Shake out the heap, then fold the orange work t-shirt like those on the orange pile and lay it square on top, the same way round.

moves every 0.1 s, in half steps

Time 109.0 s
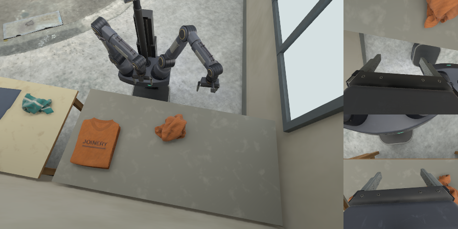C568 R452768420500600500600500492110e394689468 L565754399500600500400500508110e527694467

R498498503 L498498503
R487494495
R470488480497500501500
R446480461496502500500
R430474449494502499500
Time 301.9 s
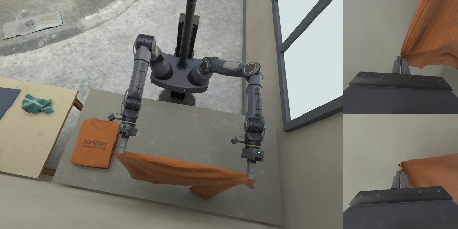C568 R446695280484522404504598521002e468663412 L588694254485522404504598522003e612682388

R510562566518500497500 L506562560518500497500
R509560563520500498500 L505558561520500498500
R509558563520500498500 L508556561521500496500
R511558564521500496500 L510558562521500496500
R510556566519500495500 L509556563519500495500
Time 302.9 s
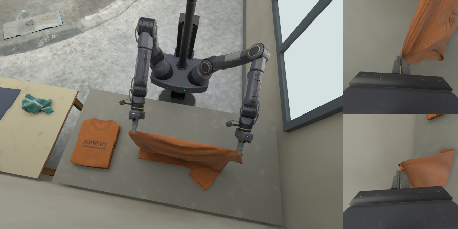C568 R452726313486553417509585553002e470655429 L593725286487554417509584553003e617670408

R510554569521500496500 L509554571521500496500
R510554569521500496500 L509552571521502496500
R510554569521500496500 L509552571521502496500
R510554569521500496500 L512552570520500498500
R510554569521500496500 L511552572520500498500
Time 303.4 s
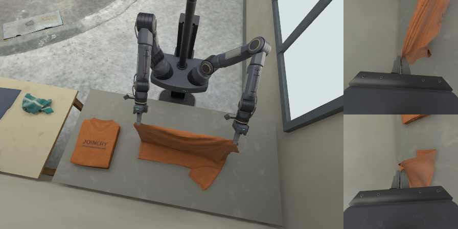C568 R455740330488568428511573567002e468653435 L596739304488568428511573567003e617667416

R510552569518500497500 L511552572521500496500
R512552570520500498500 L509552571521500496500
R512554570521500496500 L511552572521500496500
R510552569521500496500e500498504 L509552571521500496500
R510554569521500496500 L509552571521500496500
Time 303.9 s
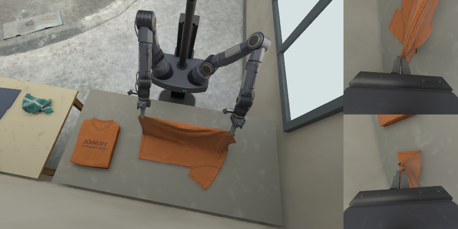C568 R458754348491580441513560579002e468652438 L599753322490580441513559579003e616665422

R512554570524500495500 L512552570524500495500
R509554571526500495500 L510552569525500496500
R510554573526500495500 L511554572528500496500
R511552572525500496500 L511552572526500495500
R512552570525500496500 L511552572526500495500
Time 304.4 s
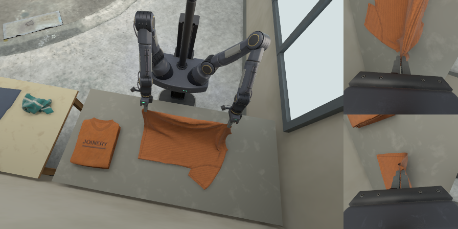C568 R461768365494591460515541590002e466652437 L602768339493592460515540590003e616664423

R512552570526500495500 L511552572525500496500
R511552572526500495500 L511552572525500496500
R511550572526500495500 L511550572526500495500e515514490
R511550572526500495500 L511548572526500495500
R511552572526500495500 L510550573526500495500
